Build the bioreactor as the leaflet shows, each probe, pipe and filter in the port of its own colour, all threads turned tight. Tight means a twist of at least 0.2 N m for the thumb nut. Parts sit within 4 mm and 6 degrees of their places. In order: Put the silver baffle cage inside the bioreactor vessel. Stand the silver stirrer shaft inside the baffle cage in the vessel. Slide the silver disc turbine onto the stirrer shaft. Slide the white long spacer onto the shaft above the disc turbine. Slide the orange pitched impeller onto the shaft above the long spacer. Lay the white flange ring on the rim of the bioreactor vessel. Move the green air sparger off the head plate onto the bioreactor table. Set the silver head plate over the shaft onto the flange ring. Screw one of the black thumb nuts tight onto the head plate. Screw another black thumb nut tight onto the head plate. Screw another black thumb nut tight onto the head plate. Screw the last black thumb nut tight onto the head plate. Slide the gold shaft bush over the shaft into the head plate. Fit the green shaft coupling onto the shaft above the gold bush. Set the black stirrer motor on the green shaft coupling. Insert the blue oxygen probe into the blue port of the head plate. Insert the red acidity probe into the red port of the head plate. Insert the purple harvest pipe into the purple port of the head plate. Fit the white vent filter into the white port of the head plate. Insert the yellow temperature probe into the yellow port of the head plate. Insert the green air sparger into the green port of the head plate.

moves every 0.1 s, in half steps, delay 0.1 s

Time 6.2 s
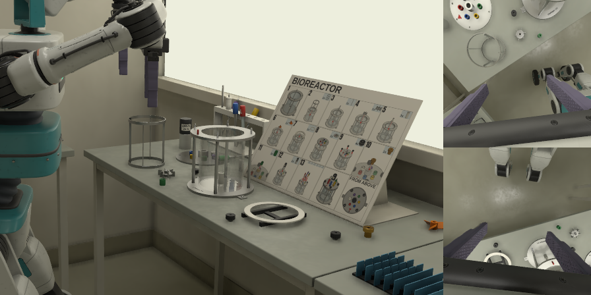C514 R455576672500600500482500598128e458521597 L423568760500600500518500402128e350514775

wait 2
L500500502
L498502504498498498500
L497504506496494498500
L495506508494494497500
L495508508492494497500e485518506
L495510508490492497500e483518506
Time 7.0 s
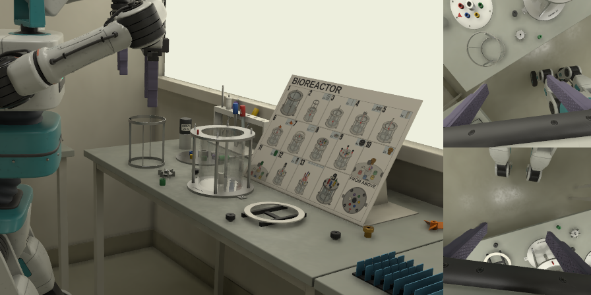C514 R455576672500600500482500598128e458521597 L422569761502600497521497402128e349517776

L495510508490490495500
L497514508488490495500
L497518506487492495500
L500520504487492495500
L504522500486492497500e493542513
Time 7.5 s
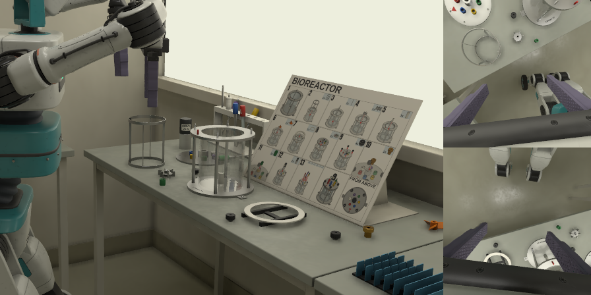C514 R455576672500600500482500598128e458521597 L421573763507599487529485405128e344526779

L506522497484492496500e500550516
L511524493484494496500e502552516
L513526487484496496500e508550515
L518526480484500496500e516552516
L525524477484502498500e525546515
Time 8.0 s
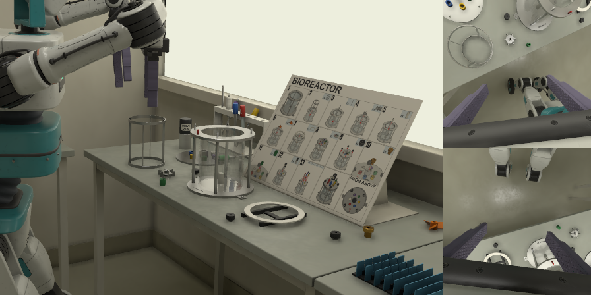C514 R455576672500600500482500598128e458521597 L423579762513595472534470411128e344539783

L527522473484502498500e531546515
L530520467486504498500e537542514
L532514463490508499500e543528511
L533514459494510501500e549526509
L535510459496510502500e551522508
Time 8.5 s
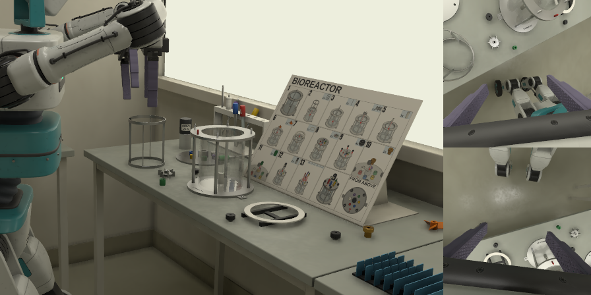C514 R455576672500600500482500598128e458521597 L431585753512590459530457415128e353550786

Re500500500 L533506459498510502500e552510506
L530502461502512502500e552502502
Re500502500 L535496459506512501500e558490500
L532498465508510503500e553484498
L525496473510510503500e549478495
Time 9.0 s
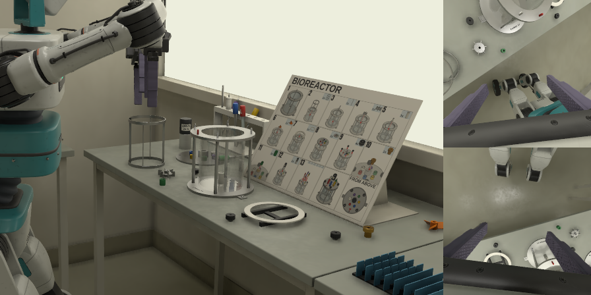C514 R455576672500600500482500598128e458521597 L440586742506591458521458412128e368552788

L520494478512510501500e541470494
L520492482514508502500e539466492
L517492488516506502500e535460490
L515490496518504502500e527456489
L512488501518502500500e521458488
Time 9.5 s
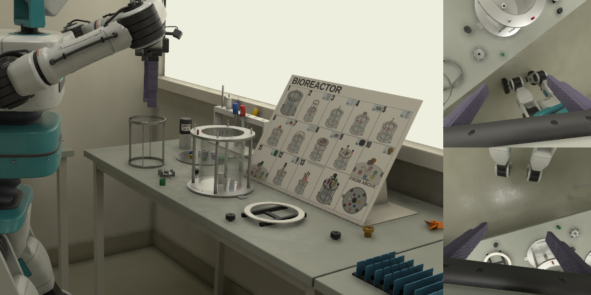C514 R455576672500600500482500598128e458521597 L446585737501595470515470406128e380544786

L510488505518500500500e517460488
L507488509518498502500e513460487
L507488511518498502500e509460487
L505488513516498500500e505462487
L504486515514498500500e503468488
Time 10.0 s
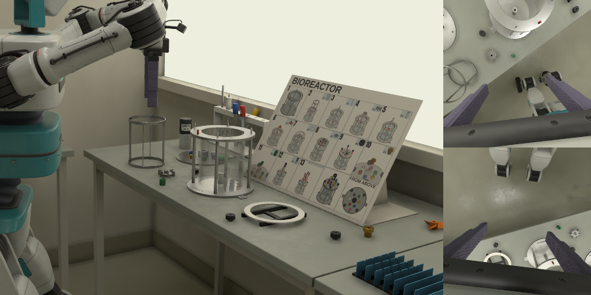C514 R455576672500600500482500598128e458521597 L449581738499599487515487402128e385532782

L502488514512498499500e501472490
L501490512510498499500e499476490
L501492510508498501500e499480492
L501494508506498501500e501486494
L501496506504498500500
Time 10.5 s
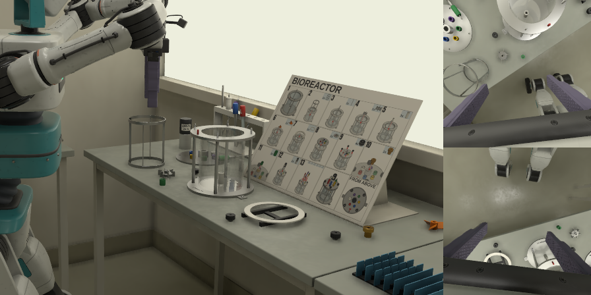C514 R455576671500600500482500598128e458521597 L449578742500600498517498401128e385524779

hold
hold
L496510520502480498460
L491522543504458496460
L488532559503442494460
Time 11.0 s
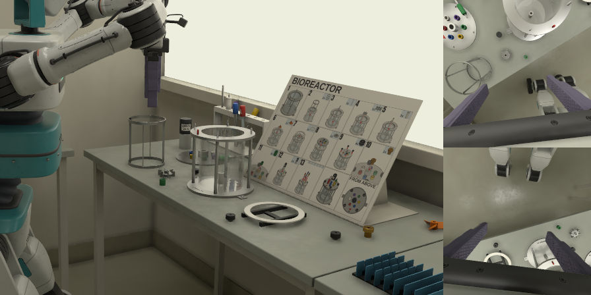C514 R455576671500600500482500598128e458521597 L449579744500600500524500403128e384524780

L487538567505434494500
L486540571505430494500e460530516
L484540571507430495468
L484540571507430495500
L484540573506430497500
